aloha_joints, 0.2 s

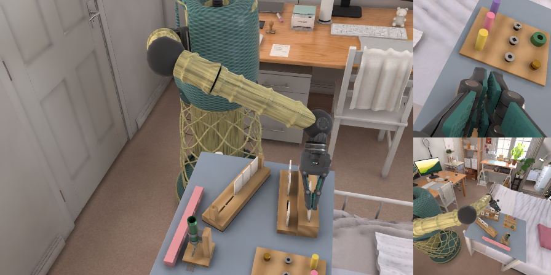R joints 114 2 62 87 73 72 106, 863 166 962, 65 -18 -74, -27 -96 0, 3. Torso joints 564. Camera 1559 -167 1839, -76 4 -64, 10 99 -5
[1.995, 0.039, 1.074, 1.526, 1.271, 1.257, 1.845, 0.03, 0.564]

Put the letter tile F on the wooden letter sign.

[1.996, 0.039, 1.075, 1.527, 1.273, 1.259, 1.845, 0.00, 0.564]
